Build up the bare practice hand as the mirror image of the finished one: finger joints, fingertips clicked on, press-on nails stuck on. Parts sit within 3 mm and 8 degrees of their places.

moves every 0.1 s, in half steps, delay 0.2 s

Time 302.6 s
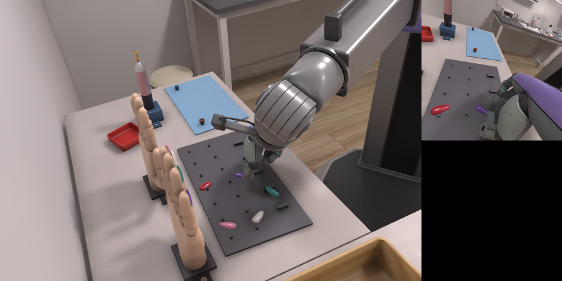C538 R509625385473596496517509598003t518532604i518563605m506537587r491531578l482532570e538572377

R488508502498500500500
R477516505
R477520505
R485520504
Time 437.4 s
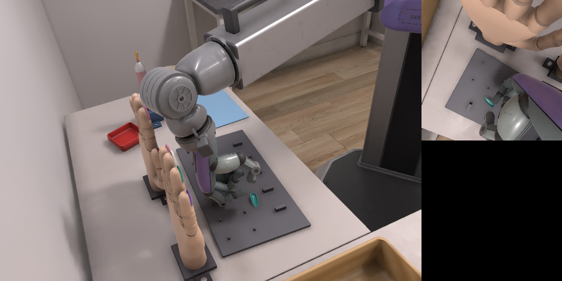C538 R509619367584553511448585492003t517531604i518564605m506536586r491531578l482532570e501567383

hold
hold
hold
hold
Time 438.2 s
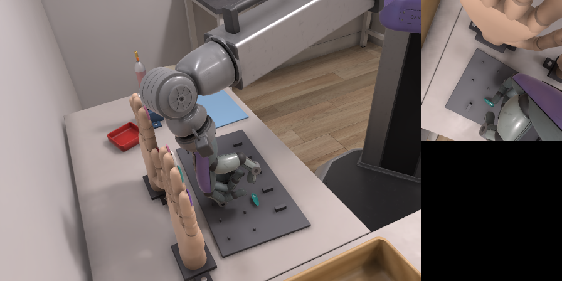C538 R509619367584553511448585492004t517531604i518564605m506536587r492531578l482532570e501567383

hold
hold
hold
hold
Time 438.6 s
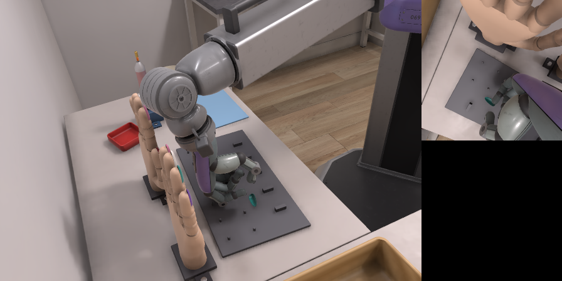C538 R509619367584553511448585492004t517531604i518564605m506536587r492531578l482532570e501567383

hold
hold
hold
hold
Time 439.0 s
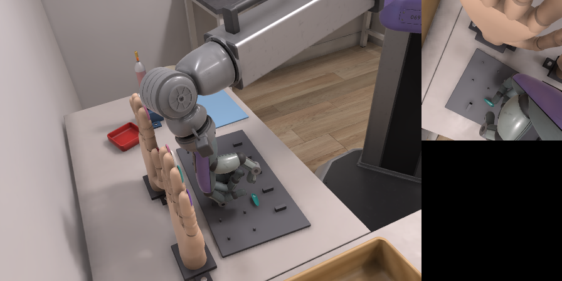C538 R509619367584553511448585492004t517531604i518564605m506536587r492531578l482532570e501567383

hold
hold
hold
hold
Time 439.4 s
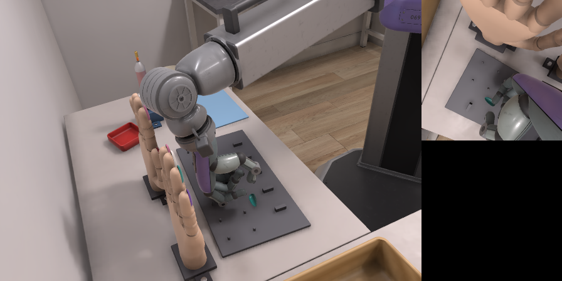C538 R509620367584553511448585492004t517531604i518564605m506536587r492531578l482532570e501567383

hold
hold
hold
hold
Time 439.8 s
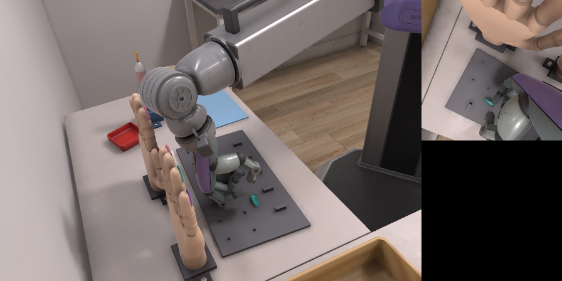C538 R509619367584553511448585492004t517531604i518564605m506536587r492531578l482532570e501567383

hold
hold
hold
R502494502499500504500
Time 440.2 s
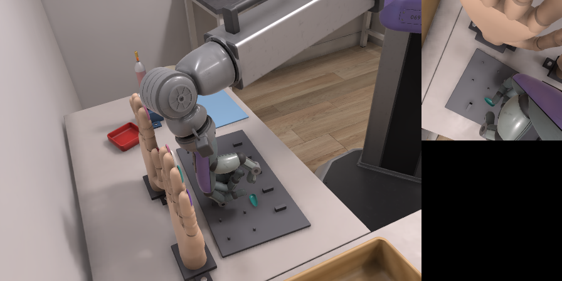C538 R509620367584553511448585492004t517531604i518564605m506536587r492531578l482532570e501567383

R501492504497500508500
R503494507494502515500
R503498509491504523500
R504500511488504528500
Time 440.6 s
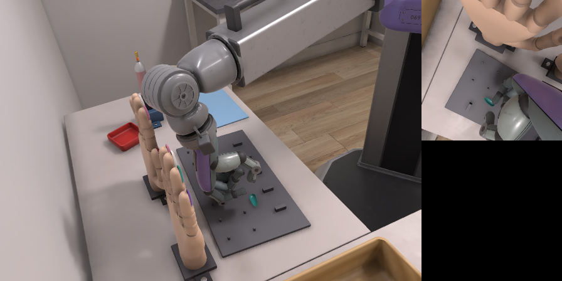C538 R509619367583555511446584491004t517531604i518564605m506536587r492531578l482532570e502566383

R506502511487504532500
R506504511486506536500
R506504511484506536500
R506504511484506536500
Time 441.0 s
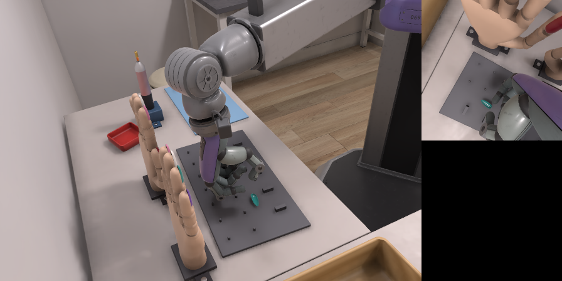C538 R509620369571570504431571487004t517532604i518564605m506536587r492531578l482532570e512563389

R507504509486506536500
R507506509486506536500
R507506509485504534500
R506506511485504534500
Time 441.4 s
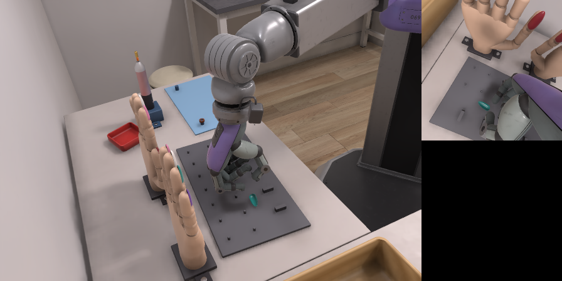C538 R509622370551586494415550484004t517532604i518564605m506536587r492531578l482532570e527563397

R506506511487506534500
R507506507487506532500
R507506505488504527500
R505504505491502521500
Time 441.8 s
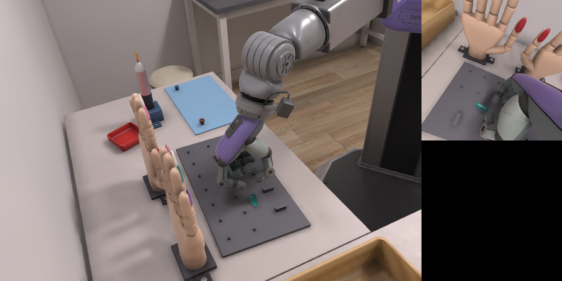C538 R510624372529594483405526483004t517532604i518564605m506536587r492531578l482532570e540566405

R504504503494502513500
R502500502497502508500
hold
hold
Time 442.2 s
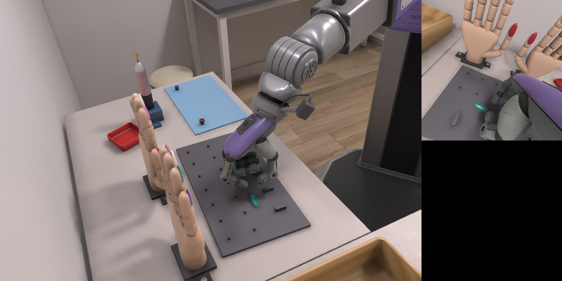C538 R510625372514596476402511484004t517532604i518564605m506536587r492531578l482532570e549570408

hold
hold
hold
hold
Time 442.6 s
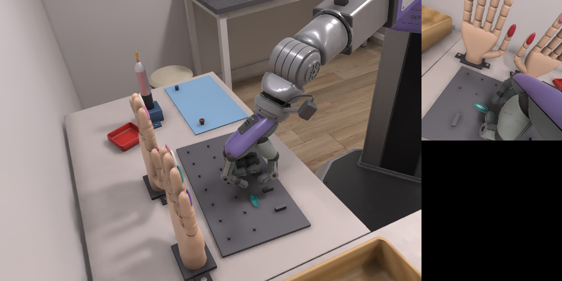C538 R510625372513596476402509484004t517532604i518564605m506536587r492531578l482532570e549570409

hold
hold
hold
hold
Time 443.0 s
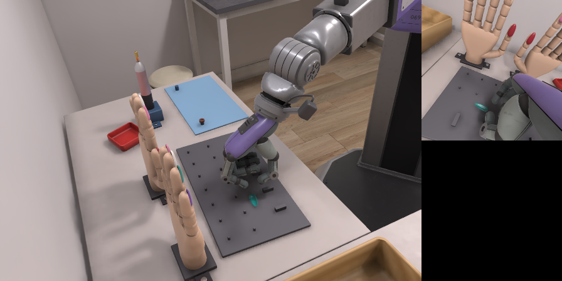C538 R510625372513596476402509484004t517532604i518564605m506536587r492531578l482532570e549570409

hold
hold
hold
hold
